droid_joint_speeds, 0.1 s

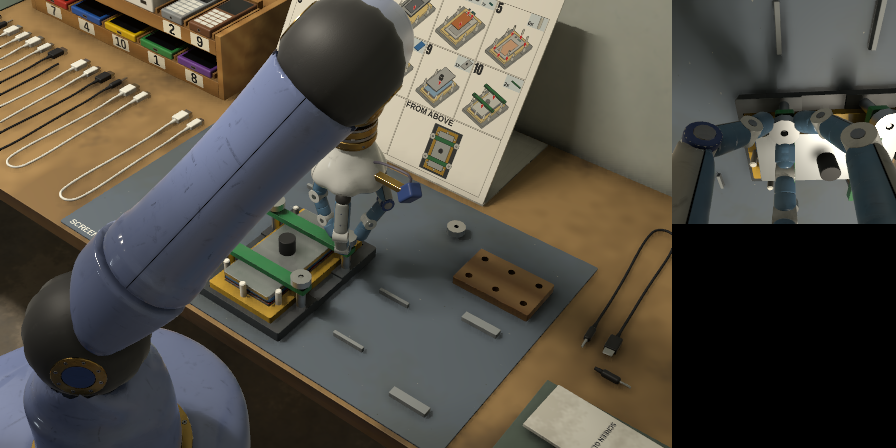R joints 49 38 66 116 -43 55 -109, 459 18 69, -1 1 -100, -85 52 1, 19, tips 0 -18 146, 16 8 147, -14 9 147. Torso joints 474. Base. Camera -268 -530 865, 60 47 -65, 63 -78 2

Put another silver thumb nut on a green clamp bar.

[-0.30, -0.32, -0.49, 0.01, 0.45, -0.26, 1.76, 0.97, 0.000, 0.000, 0.000, 0.000, 0.000, 0.000, 0.000, 0.000, 0.000, -0.002, 0.000, 0.000, 0.00]
